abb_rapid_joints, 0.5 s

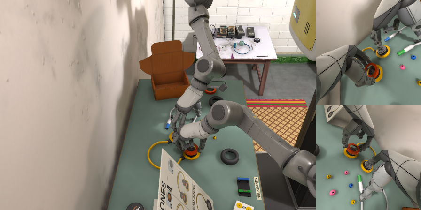R joints 65 27 -110 107 9 -53 92, 487 69 49, 0 0 -100, 76 64 0, 104, tips 9 -10 133, 25 111 135, 7 112 135, -11 44 71. L joints 9 43 -52 120 2 -66 57, 486 194 44, 1 0 -100, -98 17 -1, 46, tips 13 -18 134, 26 -80 135, 7 -79 134, -11 -47 60. Torso joints 849. Camera 528 898 887, 7 -74 -67, -100 -3 -6
T_ROB_R: MoveAbsJ [65.0,26.8,-109.7,106.6,9.3,-53.0,92.4], vmax, fine, tool0;
T_ROB_R: g_MoveTo 103.7;
T_ROB_R: Set_thumb [8.7,-10.4,132.9];
T_ROB_R: Set_index [25.5,111.1,135.3];
T_ROB_R: Set_middle [6.8,112.5,135.0];
T_ROB_R: Set_ring [-10.9,43.5,71.4];
T_ROB_L: MoveAbsJ [9.4,42.7,-52.2,119.7,1.8,-66.0,56.8], vmax, fine, tool0;
T_ROB_L: g_MoveTo 45.9;
T_ROB_L: Set_thumb [13.2,-17.7,134.1];
T_ROB_L: Set_index [25.6,-80.5,135.5];
T_ROB_L: Set_middle [6.8,-79.1,134.4];
T_ROB_L: Set_ring [-10.8,-47.1,60.1];
Set_torso [848.8];

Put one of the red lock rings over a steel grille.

T_ROB_R: MoveAbsJ [63.4,25.8,-110.3,103.7,7.8,-51.5,92.8], vmax, fine, tool0;
T_ROB_R: Set_thumb [8.7,-10.6,133.3];
T_ROB_R: Set_index [25.7,112.0,135.1];
T_ROB_R: Set_middle [7.2,112.2,135.1];
T_ROB_R: Set_ring [-10.9,43.5,71.5];
T_ROB_L: MoveAbsJ [8.9,41.8,-52.5,117.5,0.8,-64.1,56.9], vmax, fine, tool0;
T_ROB_L: g_MoveTo 30.6;
T_ROB_L: Set_thumb [12.2,-33.0,131.3];
T_ROB_L: Set_index [25.6,-73.5,134.5];
T_ROB_L: Set_middle [6.8,-73.1,133.4];
T_ROB_L: Set_ring [-10.8,-46.5,60.5];
